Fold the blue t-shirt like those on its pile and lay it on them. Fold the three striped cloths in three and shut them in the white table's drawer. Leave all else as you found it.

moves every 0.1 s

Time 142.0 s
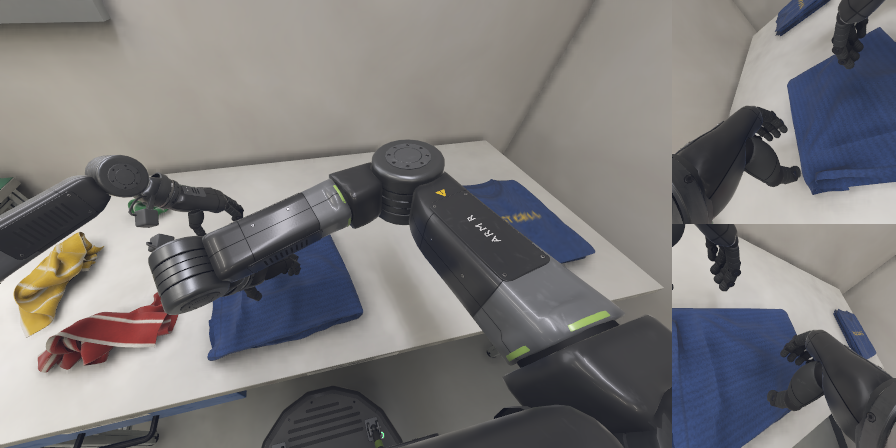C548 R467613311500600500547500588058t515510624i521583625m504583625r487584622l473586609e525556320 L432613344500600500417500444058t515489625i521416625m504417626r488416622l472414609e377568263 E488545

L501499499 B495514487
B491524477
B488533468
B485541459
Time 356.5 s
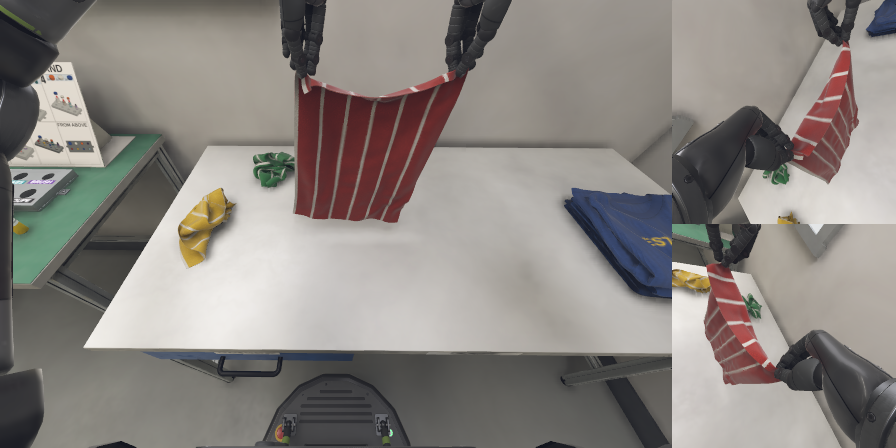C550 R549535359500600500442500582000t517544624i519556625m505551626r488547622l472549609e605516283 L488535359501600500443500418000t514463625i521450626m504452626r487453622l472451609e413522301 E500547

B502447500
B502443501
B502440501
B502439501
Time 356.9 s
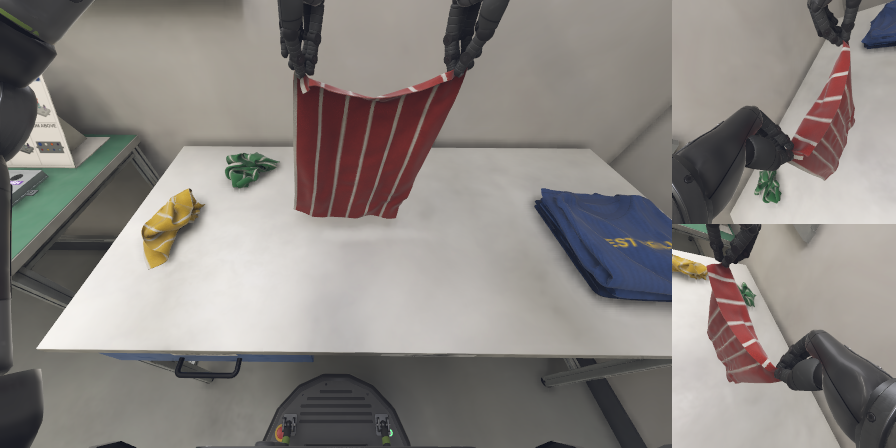C550 R548535359500600500442500582000t517544624i519556625m505551626r488547622l472549609e604516283 L487535359501600500443500418000t514463625i521450626m504452626r487453622l472451609e411522301 E500547

B502441501
B502445501
B502449500
B501455500
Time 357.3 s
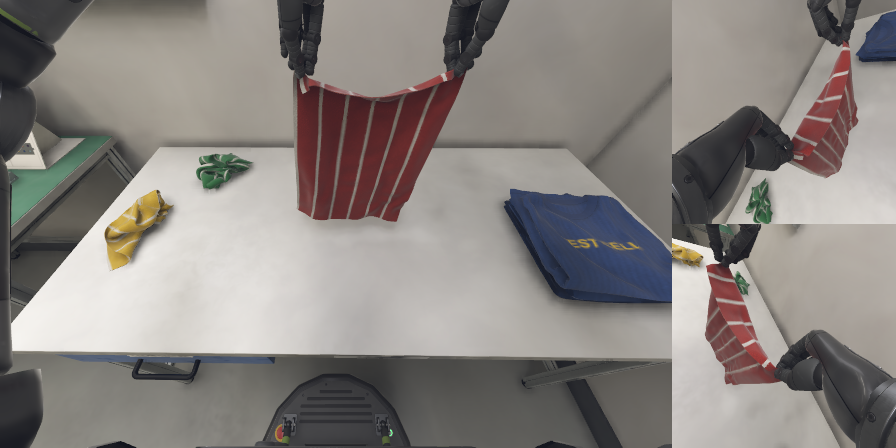C550 R548535359500600500442500582000t517544624i519556625m505551626r488547622l472549609e606516283 L487534359500600500443500418000t514463625i521450626m504452626r487453622l472451609e413522301 E500547

B501463501
B501471501
B501481500
B500491500
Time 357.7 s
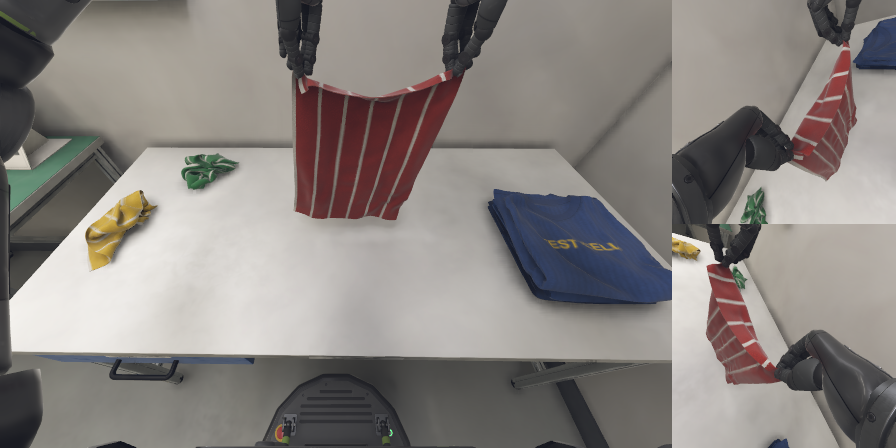C550 R547535359500600500442500582000t517544624i519556625m505551626r488547622l472549609e605516284 L486534359500600500443500418000t514463625i521450626m504452626r487453622l472451609e411522301 E500547

hold
hold
hold
hold
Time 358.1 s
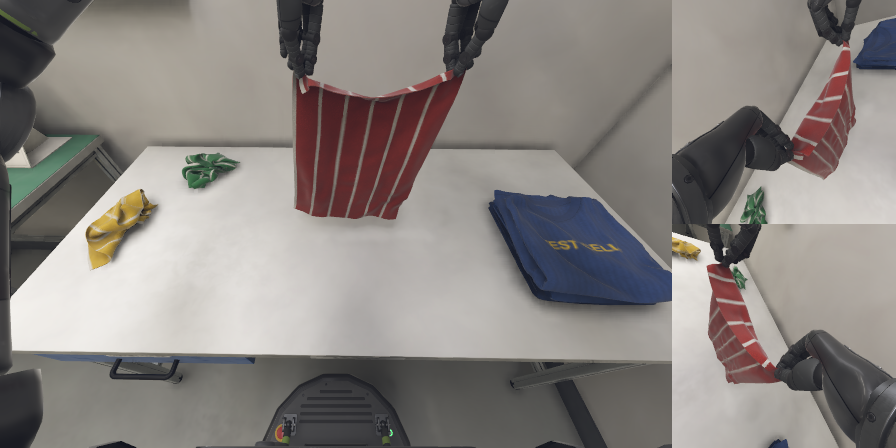C550 R548534359500600500442500582000t517544624i519556625m505551626r488547622l472549609e607516284 L487535359501600500443501418000t514463625i521450626m504452626r487453622l472451609e414522301 E500547

hold
hold
hold
hold
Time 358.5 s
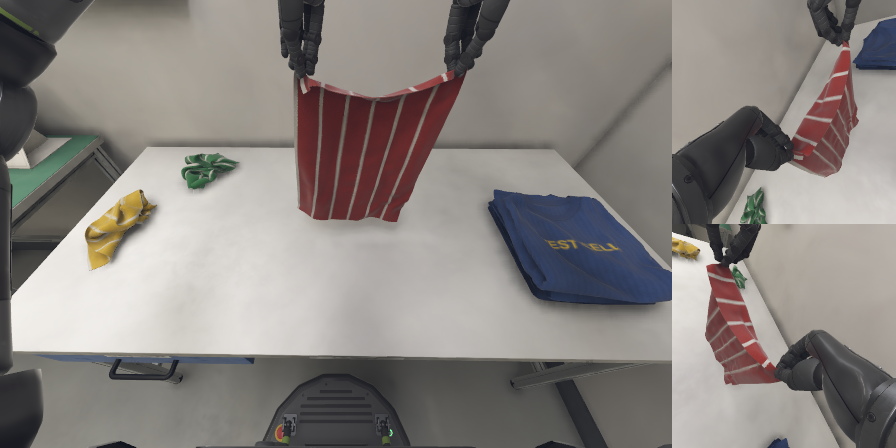C550 R548535359500600500442500582000t517544624i519556625m505551626r488547622l472549609e607516283 L487534359500600500443500418000t514463625i521450626m504452626r487453622l472451609e414522301 E500547

hold
hold
hold
hold
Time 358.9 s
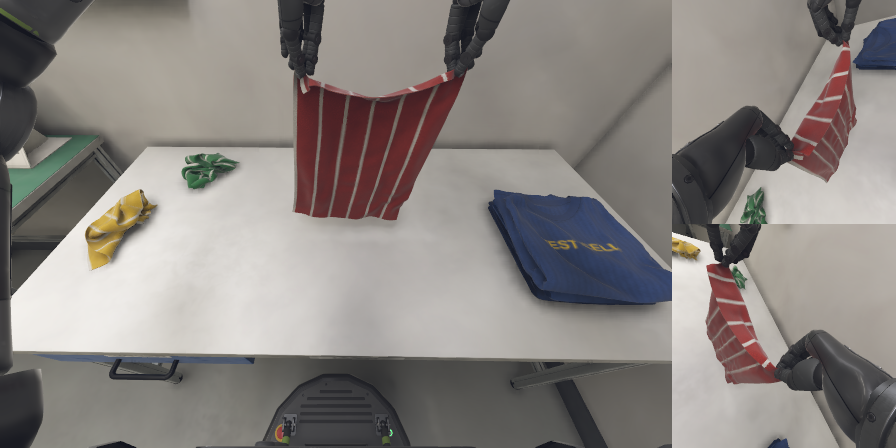C550 R548535359500600500442500582000t517544624i519556625m505551626r488547622l472549609e607516283 L487534359500600500443500418000t514463625i521450626m504452626r487453622l472451609e414522301 E500547

hold
hold
hold
hold
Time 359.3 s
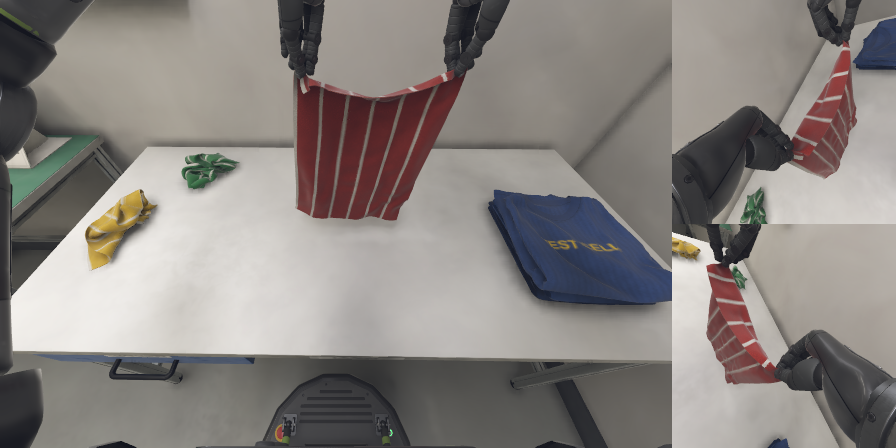C550 R548535359500600500442500582000t517544624i519556625m505551626r488547622l472549609e607516283 L487534359500600500443500418000t514463625i521450626m504452626r487453622l472451609e414522301 E500547

hold
hold
hold
hold
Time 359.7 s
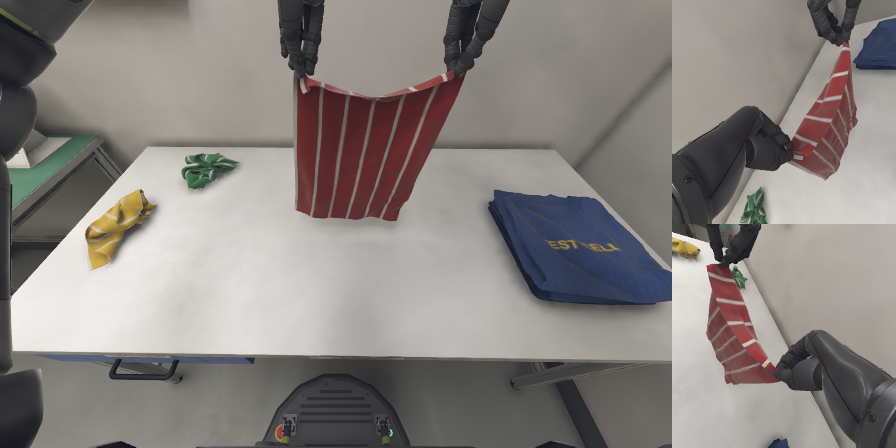C550 R548535359500600500442500582000t517544624i519556625m505551626r488547622l472549609e607516283 L487534359500600500443500418000t514463625i521450626m504452626r487453622l472451609e414522301 E500547

hold
hold
hold
R499493498e500510509 L500493498e505506505
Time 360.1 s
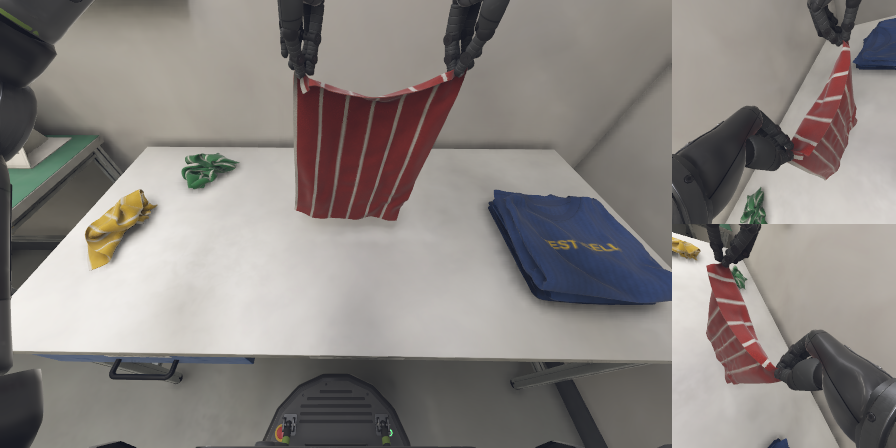C550 R548535359500600500442500582000t517544624i519556625m505551626r488547622l472549609e607516284 L487534359500600500443500418000t514463625i521450626m504452626r487453622l472451609e414522302 E500547

R499483497e498515516 L500483497e510507509
R500476498e494511518 L500476498e513502508
R500474499e490506517 L499474499e514497507
R499475499e488503516 L499474499e515495506
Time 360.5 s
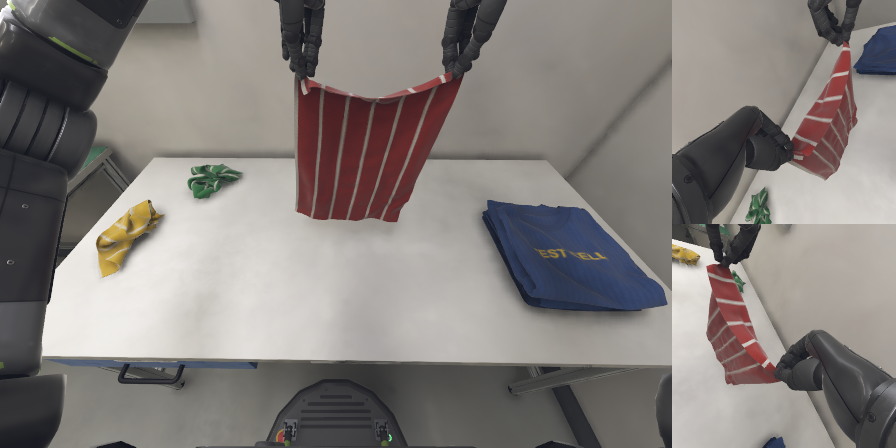C549 R548533362500600500442500582000t517544624i519556625m505551626r488547622l472549609e604529293 L487533362501600500443501418000t513463625i521450626m504452626r487453622l472451609e419532308 E500547

R499479500e488501514 L499479499e513495505
R499485500e490502512 L499486500e511498504
Re490508510 Le509504505
hold
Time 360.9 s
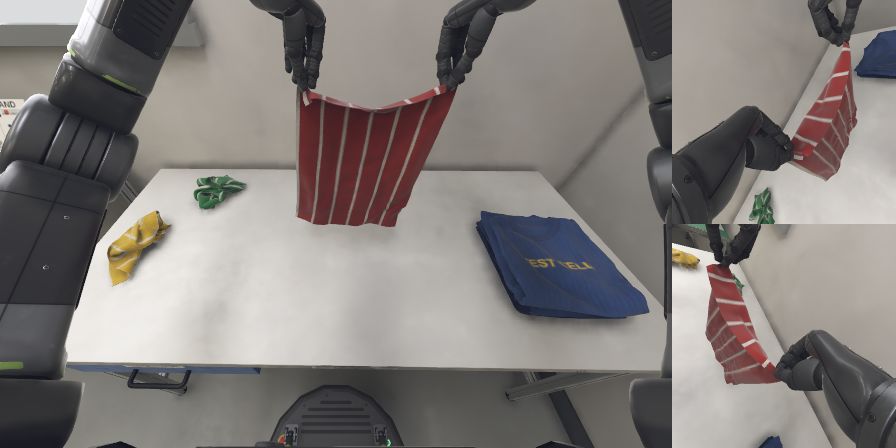C548 R548536364500600500442500582000t517544624i519556625m505551626r488547622l472549609e600539300 L487536364501600500443501418000t513463625i521450626m504452626r487453622l472451609e423539312 E500547

R499501499
hold
hold
hold
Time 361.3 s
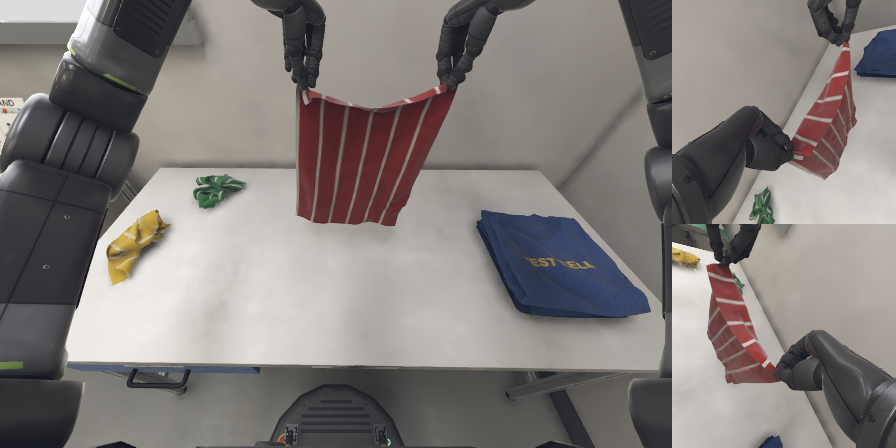C548 R548536364500600500442500582000t517544624i519556625m505551626r488547622l472549609e600539301 L487536364500600500443500418000t513463625i521450626m504452626r487453622l472451609e424539312 E500547

R499501504 L498502504
R499505510 L498506510
R498510516 L497510516
R497513520 L497513520
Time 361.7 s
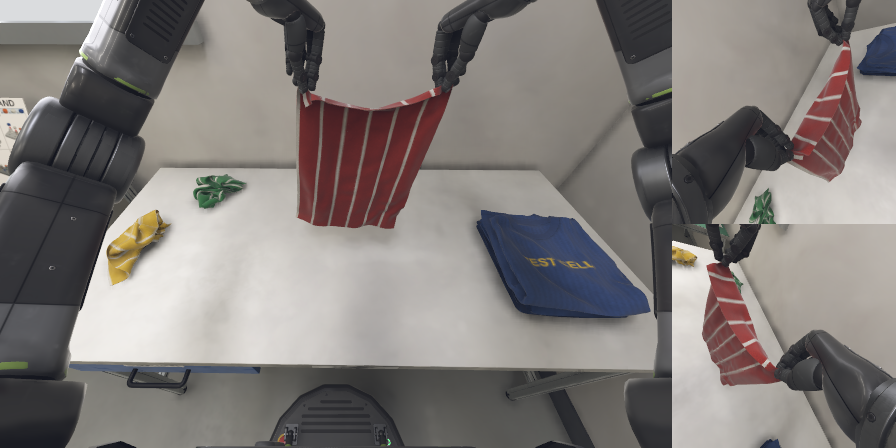C548 R548539368500600500442500582000t517544624i519556625m505551626r488547622l472549609e598540302 L486539368500600500443500418000t513463625i521450626m504452626r487453622l472451609e425540312 E500547

R498514521 L496514522
R498514521 L496514522
R498513521 L496513521
R498513521501501500500 L497514522
